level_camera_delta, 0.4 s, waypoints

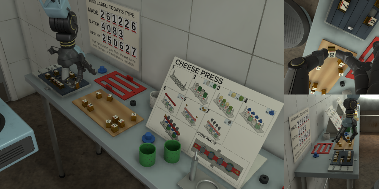R -289 638 1042, 2 100 5, 42 -5 90, 12, tips 0 -18 175, 30 106 171, 0 17 177, -30 104 173. Camera 735, 0 56 83, 100 -1 0

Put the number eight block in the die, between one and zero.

R437480594500426500488t500523489i500495503m500464481r500504497
